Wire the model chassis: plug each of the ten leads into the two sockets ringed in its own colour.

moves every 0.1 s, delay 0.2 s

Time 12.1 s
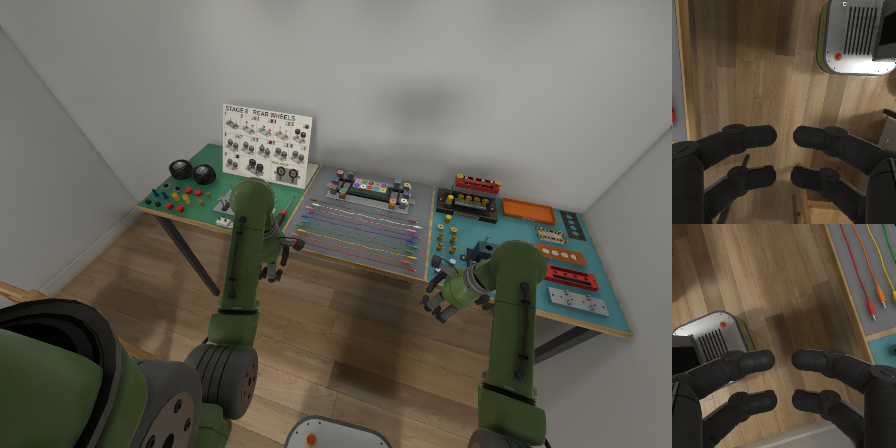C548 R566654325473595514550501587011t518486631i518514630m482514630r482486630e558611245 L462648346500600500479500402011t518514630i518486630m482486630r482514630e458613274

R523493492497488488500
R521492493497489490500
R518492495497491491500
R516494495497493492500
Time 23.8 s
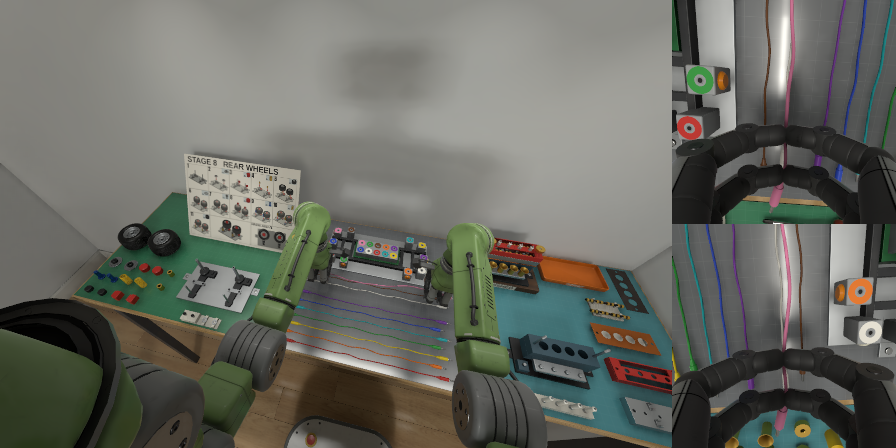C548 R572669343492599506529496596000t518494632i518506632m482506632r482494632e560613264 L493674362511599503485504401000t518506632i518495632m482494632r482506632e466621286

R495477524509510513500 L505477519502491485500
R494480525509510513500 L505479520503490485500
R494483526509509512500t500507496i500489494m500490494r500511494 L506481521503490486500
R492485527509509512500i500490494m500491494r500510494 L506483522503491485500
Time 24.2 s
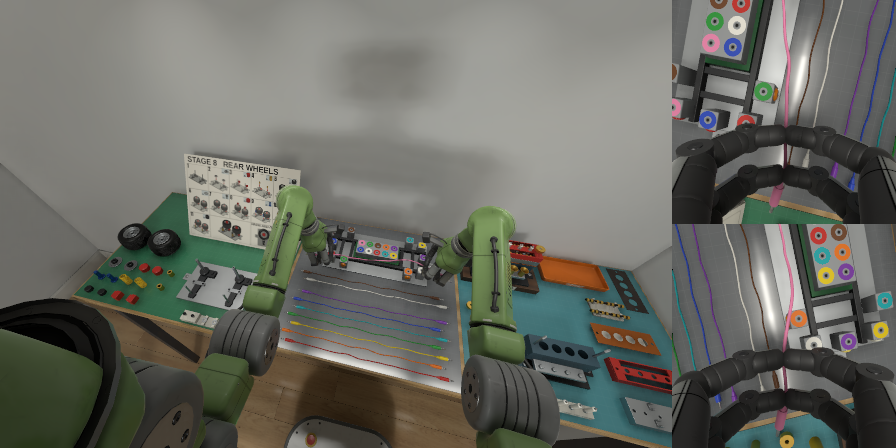C548 R569658355476595521544491589000t518494632i518506632m482506632r482494632e563609267 L496664371532594509500509400000t518506632i518495632m482494632r482506632e463617290

R490487526509510513500t500507495m500490493r500511493 L506485523503491485500
R489488526510510513500t500508494i500488492m500488492r500512492 L507486523503490485500m500510494r500490494
R487489525510510512500t500509493i500486491m500487491r500514491 L507488524503490485500t500492494i500512492m500512492r500489492
R484490523509510512500t500510493i500485490m500485490r500515490 L507489524503491485500t500491494i500514491m500513491r500487491
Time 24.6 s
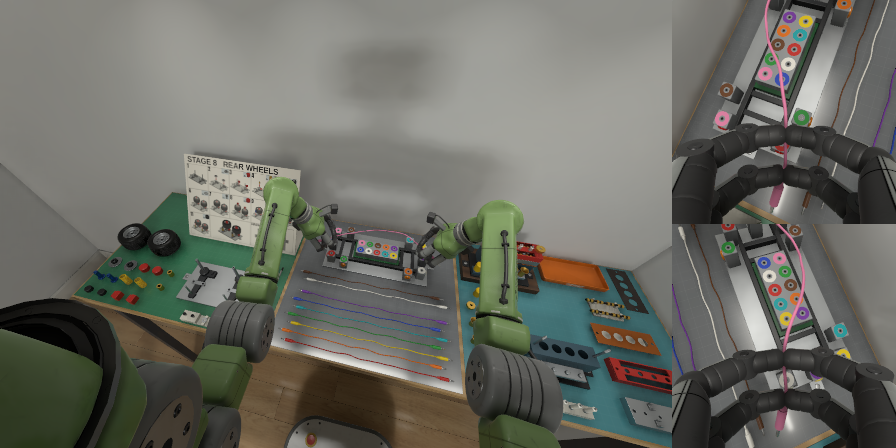C548 R565652367463585538558489581000t518494632i518506632m482506631r482494632e565609270 L499657381550585518517511402000t518506632i518495632m482494632r482506632e461616294

R482492522509510513500t500511492i500483489m500484489r500517489 L507490524503491486500t500490493i500515490m500515490r500486490
R481494521510510513500t500512491i500482488m500483488r500517488 L507491524503490486500t500489492i500517488m500516489r500484489
R479495519510510512500 L507492524503490485500m500517489
R478496518510510512500 L507491523503490485500
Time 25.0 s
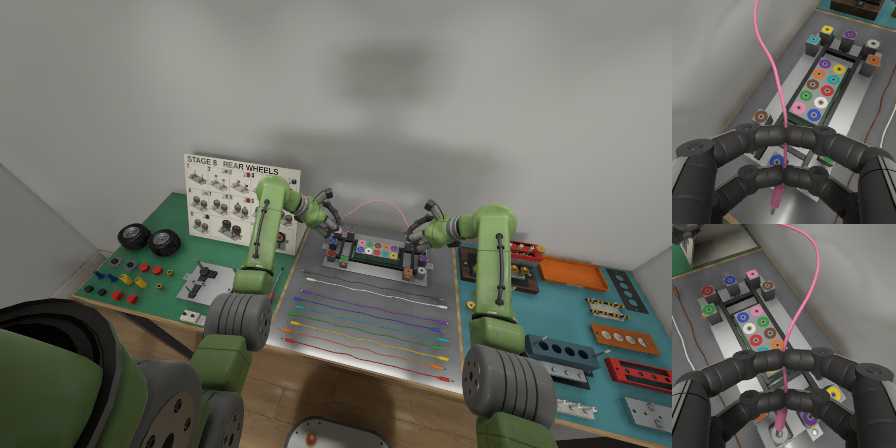C548 R558649378455571554571492570000t518494632i518506632m482506631r482494631e564612270 L503652393563572529532509406000t518506632i518495632m482494631r482506631e459616298

R475498517510510513500 L508491524503490485500
R472500517509510512500 L509492525503490485500
R465503519508508510500 L512500525503491487500
R459507522506505507500 L516510522502493490500
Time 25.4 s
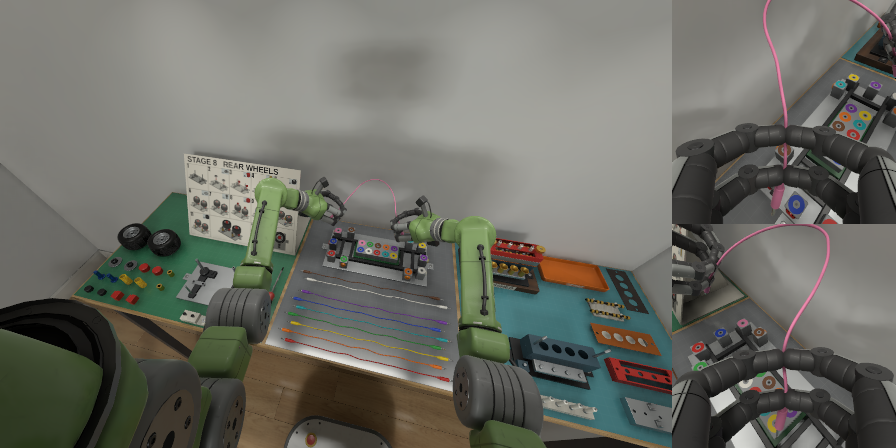C548 R547647387453554570582497557000t518494632i518506632m482506631r482494631e561617268 L507648404573555541547503412000t518506632i518495632m482494631r482506631e458617301

R460515522503503504500 L514524515501496494500
R464522519 L508537506
R475524512 L504537500
R486520505 L502525498
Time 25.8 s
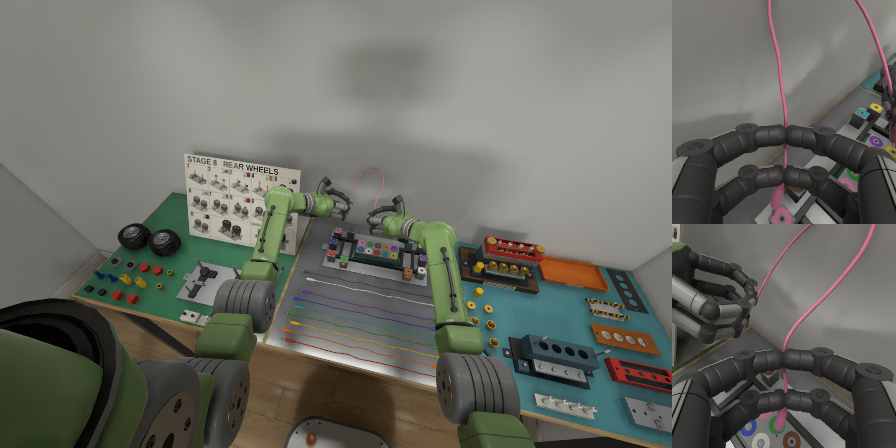C548 R530653397453547575585501553000t518494632i518506632m482506631r482494631e556619273 L512658412575547546553499415000t518506632i518495632m482494631r482506631e460619306

R495512500t500511492i500483489m500484489 L501512497t500490493i500515490m500514491r500486491
R499503498501500500500t500508494i500487492m500488492r500512492 Lt500493495i500510493m500510494r500490494
Rt500506496i500491495m500491495r500509495 L500500498t500494496i500509494m500509495r500491495
L500499499
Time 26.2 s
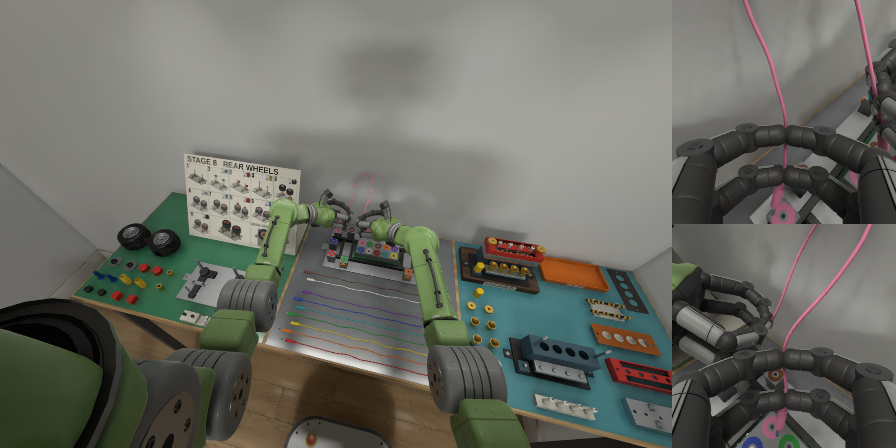C548 R527659399453547575585500553000t518494632i518506632m482506631r482494631e554620274 L512665411575547547553500415000t518506632i518495632m482494631r482506631e460620306

R500500499
hold
hold
hold
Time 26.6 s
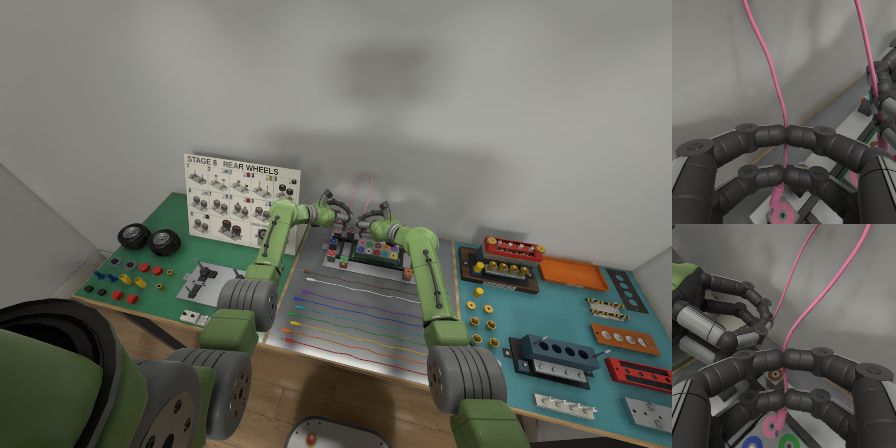C548 R527659399453547575585500553000t518494632i518506632m482506632r482494632e554620274 L512665412575547547553500415000t518506632i518495632m482494632r482506632e460620306

L504500493
L507502489
L505503491
L502504496
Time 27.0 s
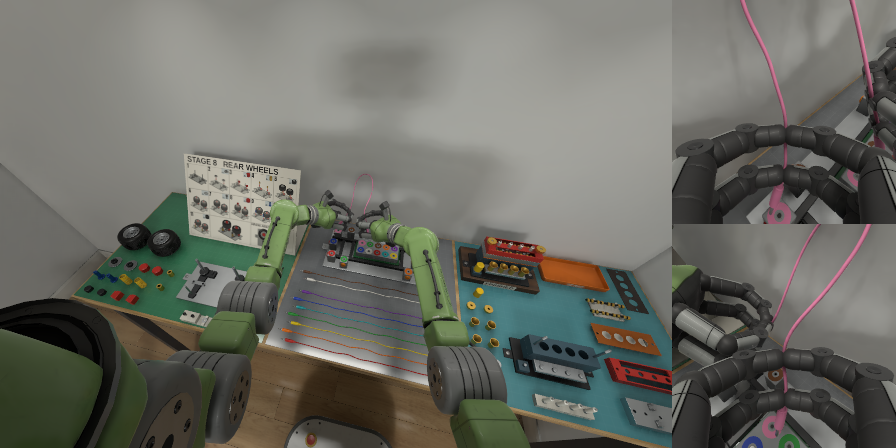C548 R527659399453547575585500553000t518494632i518506632m482506632r482494632e554620274 L514666409575547547553500415000t518506632i518495632m482494632r482506632e461621304

L501504499
L500504500
R500499499 L499504499
L498502498
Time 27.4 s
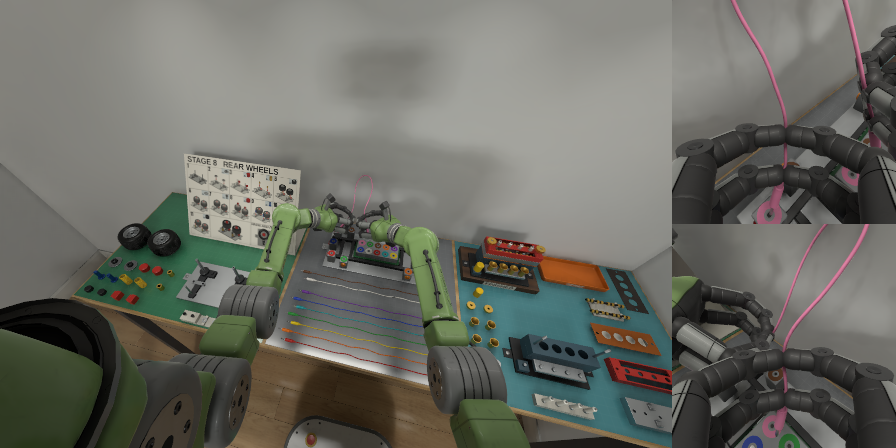C548 R527659399453547575585500553000t518494632i518506632m482506632r482494632e554620275 L514668409575547547553500415000t518506632i518495632m482494632r482506632e461622304

L495500498
L491500498t500493495i500511493m500511493r500490493
L489501497t500492494i500513492m500512492r500488492
L489503497500500500500t500491494i500514491m500513491r500487491
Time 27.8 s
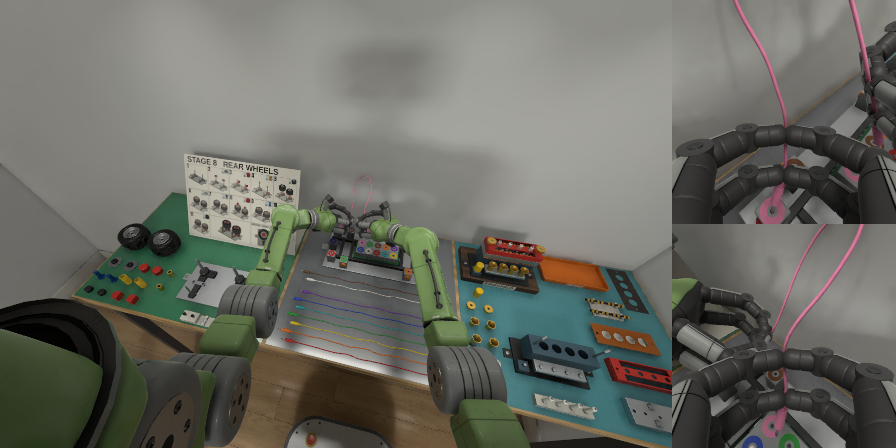C548 R527659399453547575585500553000t518494632i518506632m482506632r482494632e554620275 L512668409575547547553500415000t518506632i518495632m482494632r482506632e460622304

L491505498t500492494i500513492m500512492r500488492
L493507498t500495496i500509495m500508495r500492495
L497510497i500508495m500507496r500493496
L499512497t500495497
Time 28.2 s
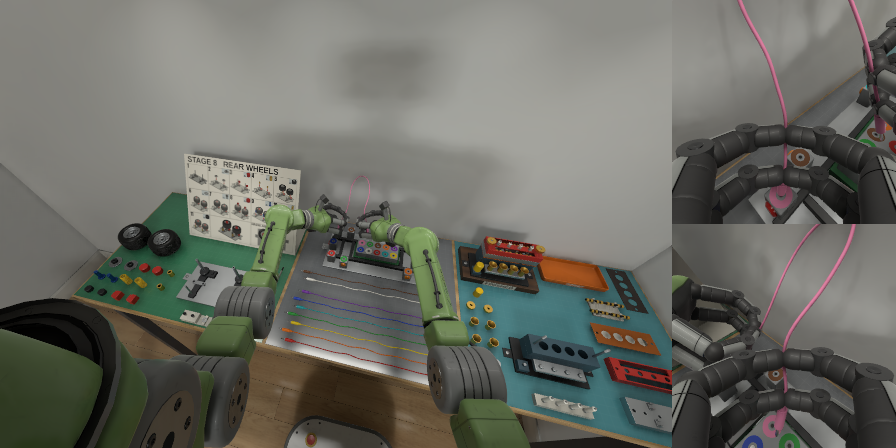C548 R527659399453547575585500553000t518494632i518506632m482506632r482494632e555620275 L508669409575547547553500415000t518507632i518495632m482494631r482506631e459622304

L500515496
L500517495
L500514496
L500515496
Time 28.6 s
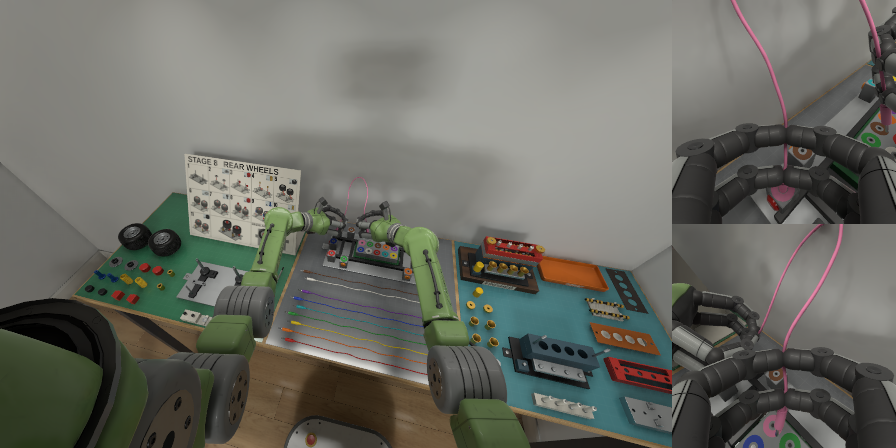C548 R527659399453547575585500553000t518494632i518506632m482506632r482494632e554620276 L508670410575546548553501415000t518507632i518495632m482494631r482506631e459623305

hold
L500515496
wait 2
L500509495t500496497i500506496m500505498r500494498
L500504495t500501498i500500497m500500499r500499499
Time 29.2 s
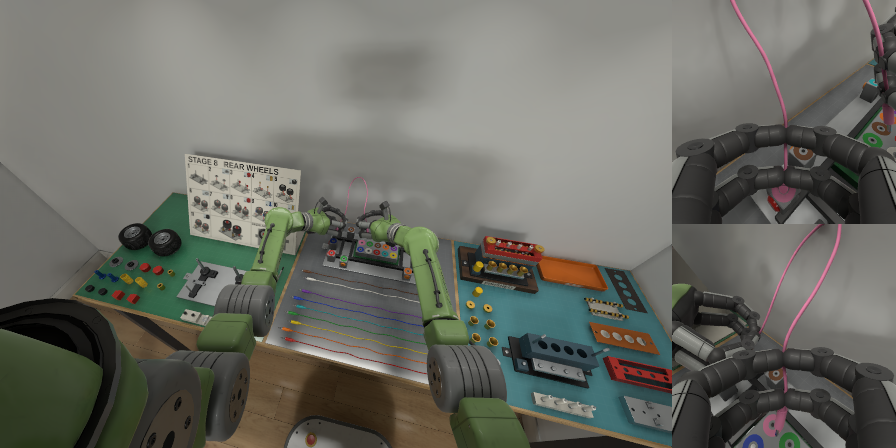C548 R527659400453547575585500553000t518494632i518506632m482506632r482494632e554620277 L508671410575546548553501416000t518507632i518495632m482494630r482507630e459623306

L500501496t500506499i500493499m500494500r500505500
R499499499 L500498496t500507499i500491499m500493500r500508500
R496500500 L499497496m500493501r500508501
R493502502 L499494497
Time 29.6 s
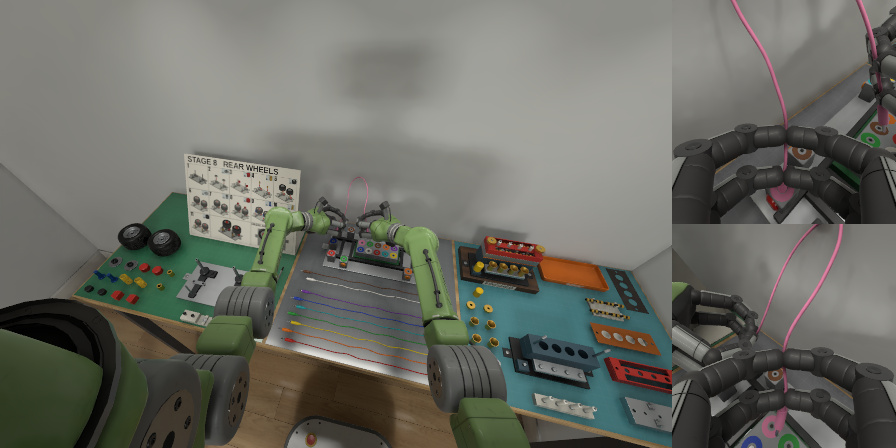C548 R527659399453547575585500553000t518494632i518506632m482506632r482494632e554620275 L508670408575547547553500415002t518510630i518492630m482491630r482508630e459623303

R492508503 L497489496m500498500r500502500
R492514503 L494483495
R494512503 L491474493r500499500
R497508501500499500500 L489467492
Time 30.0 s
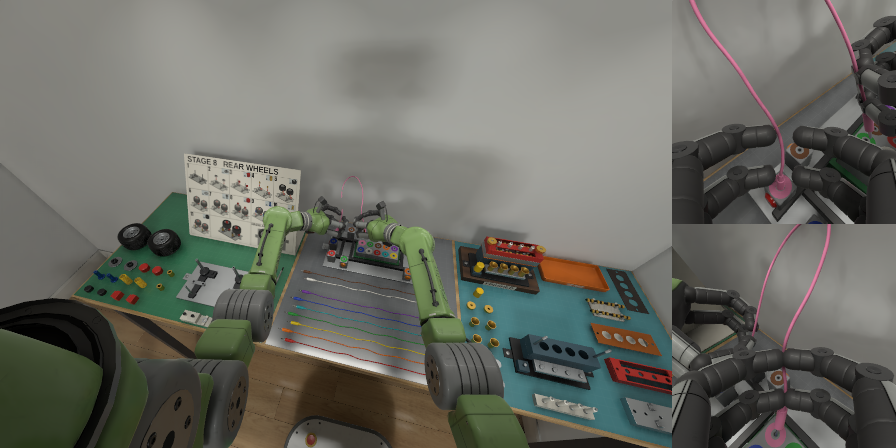C548 R524662400453547575585500553000t518494632i518506632m482506632r482494632e553620277 L507667407575547547553500415012t518514630i518486630m482486631r482515631e458623301

L490463492
L491465492
L494474494
L497484496
